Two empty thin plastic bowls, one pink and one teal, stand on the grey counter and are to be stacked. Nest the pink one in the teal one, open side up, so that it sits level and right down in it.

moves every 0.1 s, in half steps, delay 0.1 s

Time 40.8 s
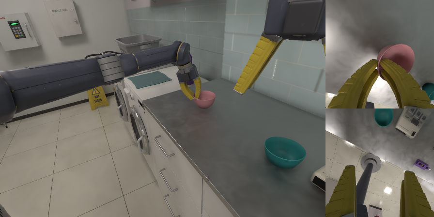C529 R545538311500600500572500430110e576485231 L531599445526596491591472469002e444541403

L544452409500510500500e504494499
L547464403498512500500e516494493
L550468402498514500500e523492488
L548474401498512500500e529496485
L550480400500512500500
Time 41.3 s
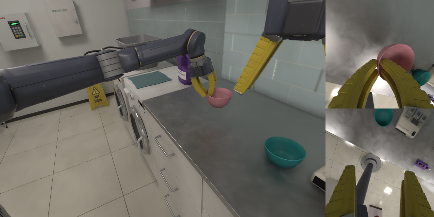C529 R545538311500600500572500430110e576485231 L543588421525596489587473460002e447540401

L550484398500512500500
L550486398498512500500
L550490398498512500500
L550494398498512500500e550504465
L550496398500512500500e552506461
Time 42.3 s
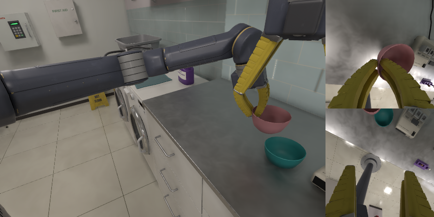C529 R545538311500600500572500430110e576484231 L570585368522596483577472442002e473540382

L526518448
L517518467
L507512485
hold
hold
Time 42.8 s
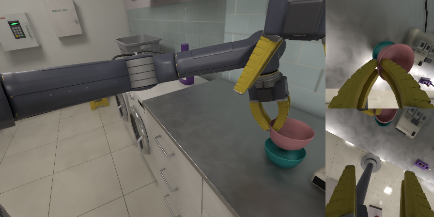C529 R545538311500600500572500430110e576485231 L575589358522596483576473441002e477541377

hold
L500518500
L500536500
L500548500
L500548500e497536493
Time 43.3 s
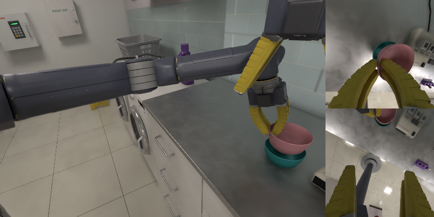C529 R545538311500600500572500430110e576485231 L575595358522596483576473441002e477545376

L498542500
L500532500500502498500
L502520502500506498500
L503512505500512500500
L505508505500516500500
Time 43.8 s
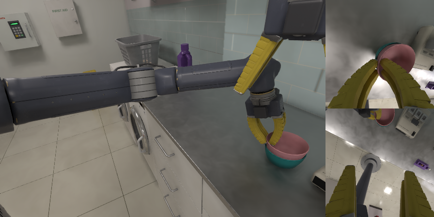C529 R545538311500600500572500430110e576485231 L575602358521596482573472438002e477550375

L505506505500518500500
L503506505500512500500
hold
hold
hold
L502498500
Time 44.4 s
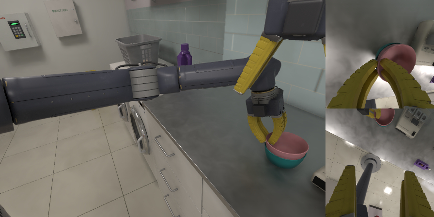C529 R545538311500600500572500430110e576485231 L576602359520596480567472432002e478548374

L500490498502496500500
L497488493500484500500
L492494490500472500500
L490502490498466500500
L492506490500466500500
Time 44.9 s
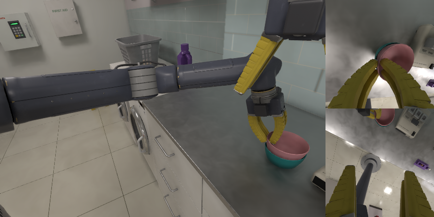C529 R545538311500600500572500430110e576485231 L575601357522596484576472442002e476550376

L496508491500474500500
L498510491500482500500e494520499
L497508495498484500500
L497506495500484500500
L496502497500490500500
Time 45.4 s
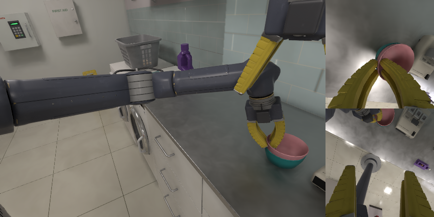C529 R545538311500600500572500430110e576485231 L574603356525596488587472459002e474554377

L498502498
hold
hold
L500502500500500500516
hold
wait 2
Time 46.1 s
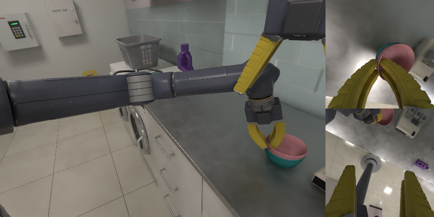C529 R545538311500600500572500430110e576485231 L573603355525596489588472462002e474554377

hold
hold
hold
hold
hold
hold
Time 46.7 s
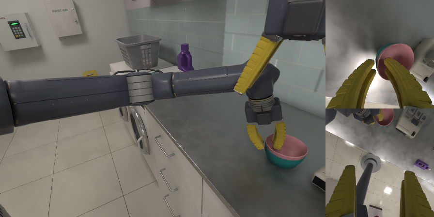C529 R545538311500600500572500430110e576485231 L573604355525596489588472462024e474554377

L500496500500500500540
L498480502500500500540
L493458503500500500540
L489434506500500500540
L486418508500500500540
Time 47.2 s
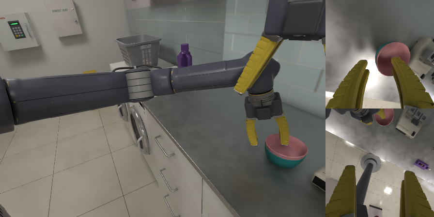C529 R545538311500600500572500430110e576485231 L572596356526596489588472462074e473549379

L484420507500500500536e494456519
L484430507e493462515
L487448506e494470511
L491462502
L496480501
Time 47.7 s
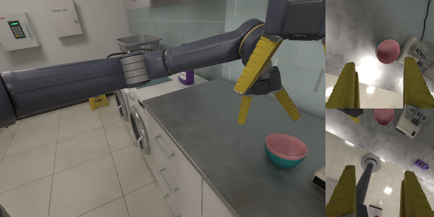C529 R545538311500600500572500430110e576485231 L568579357526596489588472462110e471540384

hold
hold
hold
hold
hold
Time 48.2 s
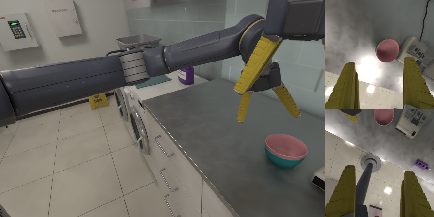C529 R545538311500600500572500430110e576485231 L568578357526596489588472462110e471539384

hold
hold
hold
hold
hold
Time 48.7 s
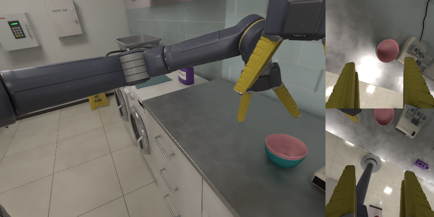C529 R545538311500600500572500430110e576485231 L568578357526596489588472462110e471539384

done
